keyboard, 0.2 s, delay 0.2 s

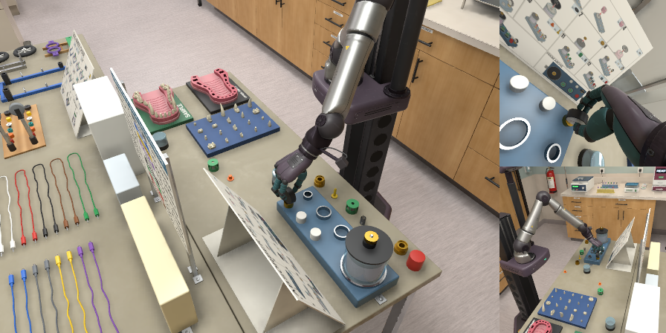R 77 823 783, -7 99 11, -87 -1 -49, 26, tips 14 26 124, 23 67 125, 6 67 125, -10 42 58, -22 40 52. Base. Camera 923, -3 67 74, 100 5 0

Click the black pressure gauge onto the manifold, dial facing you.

> d1 r12 k1 l1 z2 ring 0 0 1 little 0 0 1
